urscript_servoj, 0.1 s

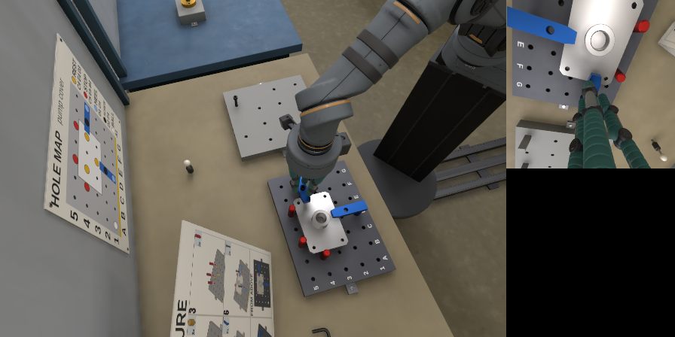R joints 13 6 49 81 -15 58 -148, 630 -174 945, 0 0 -100, 92 40 0, 24. Torso joints 824. Base. Camera 923 -52 1606, -34 -33 -88, -64 77 -4
servoj([0.2206, 0.1036, 0.8525, 1.4215, -0.2704, 1.0147, -2.5779])
rq_move(208)
set_torso([0.824])
set_base([0.000, 0.000, 0.0000])

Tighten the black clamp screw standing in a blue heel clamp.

servoj([0.2354, 0.0849, 0.8528, 1.4207, -0.2710, 1.0152, -2.6786])
set_base([0.000, 0.000, 0.0001])
